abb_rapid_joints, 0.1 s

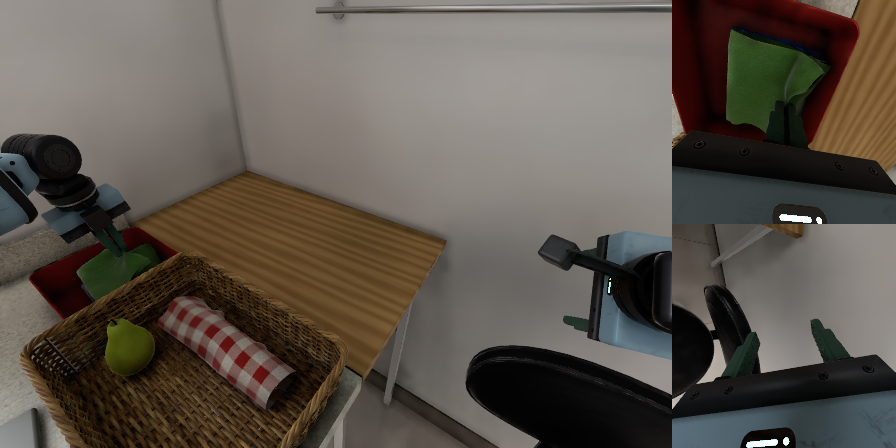R joints 138 56 -111 135 57 -80 1, 489 -252 1097, 69 -12 -71, 70 -11 70, 70. L joints 100 63 -72 69 85 -89 68, 553 529 1004, 13 -6 -99, 89 -44 14, 4. Torso joints 458. Base. Head 10 35. Camera 169 15 1391, 81 14 -57, 17 -99 0
T_ROB_R: MoveAbsJ [138.4,56.4,-111.3,134.6,57.5,-79.5,1.5], vmax, fine, tool0;
T_ROB_R: g_MoveTo 69.6;
T_ROB_L: MoveAbsJ [100.4,63.5,-71.8,69.3,85.3,-89.4,68.5], vmax, fine, tool0;
T_ROB_L: g_MoveTo 3.5;
Set_torso [457.8];
Set_base [0.0,0.0,0.0];
Set_head [9.9,35.0];

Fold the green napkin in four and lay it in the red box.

T_ROB_L: MoveAbsJ [100.0,62.6,-71.9,68.7,85.1,-88.9,68.1], vmax, fine, tool0;
T_ROB_L: g_MoveTo 1.8;
Set_head [9.8,34.8];
